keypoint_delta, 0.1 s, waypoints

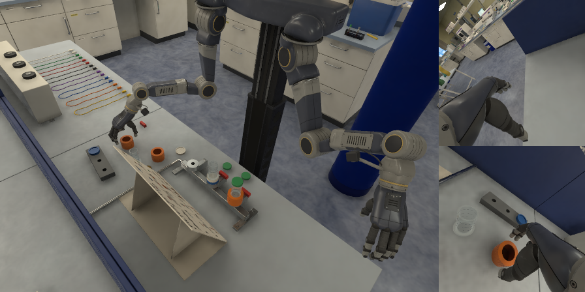R -400 844 941, 1 100 0, -82 1 -57, 75, tips 15 1 124, 24 92 125, 6 92 125, -10 40 66, -21 39 59. L 402 611 349, 1 100 0, 27 0 96, 96, tips 15 12 123, 21 -106 124, 4 -106 125, -13 -107 122, -28 -104 102. Base. Camera 895, 3 68 73, 100 -4 0

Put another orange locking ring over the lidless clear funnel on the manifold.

R500512501495501496502500502t500500500i500500500r500501499l500500500 L500500500
